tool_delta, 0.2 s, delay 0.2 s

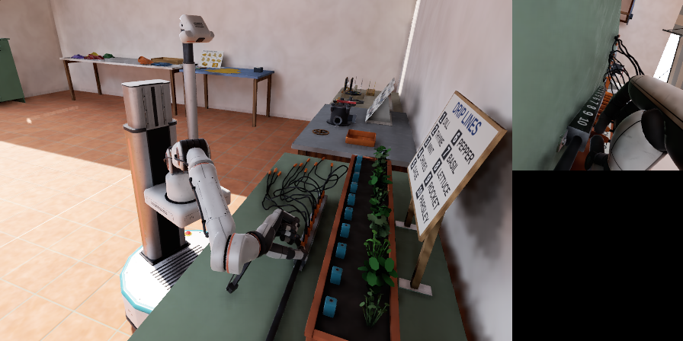R 161 572 702, 91 38 15, -15 -1 99, 0, tips 24 53 154, 26 79 157, 9 64 89, -14 62 79, -31 59 72. Base. Camera 1420, 1 43 90, 100 -3 0

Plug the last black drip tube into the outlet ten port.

R500500500500500500503t500495500i499506500m500500502r500500501l500499501 B500500500
